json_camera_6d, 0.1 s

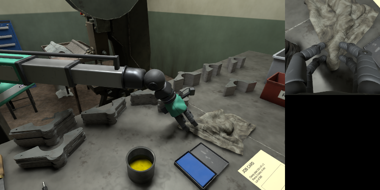R 191 109 648, 61 65 45, 9 51 -85, 30, tips 18 -23 146, 18 23 147, -18 24 146, -18 -24 146. Camera 1220, -1 -86 -52
{"arm": {"position": [0.191, 0.109, 0.648], "rotation": [0.788, -0.560, -0.257, 0.086, 0.514, -0.854], "gripper": 0.030, "thumb": [0.018, -0.023, 0.146], "index": [0.018, 0.023, 0.147], "middle": [-0.018, 0.024, 0.146], "ring": [-0.018, -0.024, 0.146]}}

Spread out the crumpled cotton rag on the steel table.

{"arm": {"position": [0.190, 0.100, 0.643], "rotation": [0.742, -0.604, -0.290, 0.087, 0.516, -0.852], "gripper": 0.034, "thumb": [0.018, -0.025, 0.146], "index": [0.018, 0.025, 0.147], "middle": [-0.018, 0.025, 0.146], "ring": [-0.018, -0.025, 0.146]}}
